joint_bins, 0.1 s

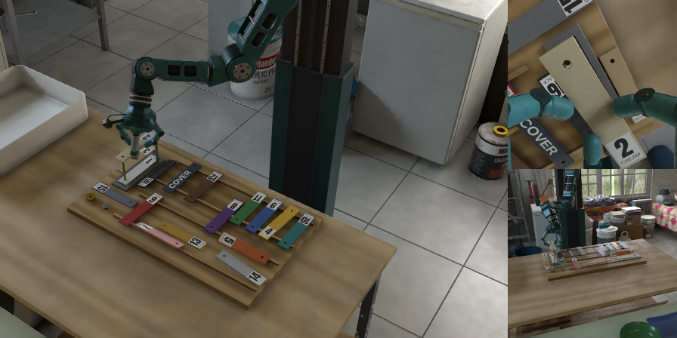R joints 44 21 81 32 -83 109, 440 -292 115, -1 -13 -99, -90 -43 7, 39, tips 0 -28 135, 26 15 138, -22 12 136. Torso joints 841. Base. Camera 1652 707 1326, -69 -35 -64, -48 88 3

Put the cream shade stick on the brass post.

128 128 126 128 130 126 41 128 128 128 128 128 128 128 128 128 128 128 128 128
